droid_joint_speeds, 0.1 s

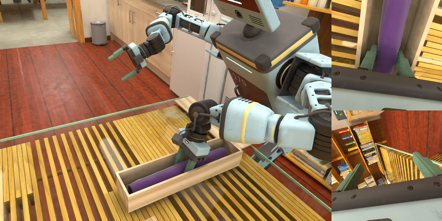R joints 147 61 -116 124 -148 53 -7, 619 -265 172, 88 9 -47, -47 -5 -88, 110. L joints 133 53 -106 114 76 -74 71, 538 262 34, 26 3 -97, 13 -99 0, 42. Torso joints 275. Base. Camera 835 773 617, -34 -78 -53, -93 37 5

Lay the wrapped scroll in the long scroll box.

[0.00, 0.00, 0.00, 0.00, 0.00, 0.00, 0.00, 0.00, 0.00, -0.02, 0.00, -0.02, 0.01, -0.02, 0.00, 0.53, 0.000, 0.000, 0.000, 0.00]
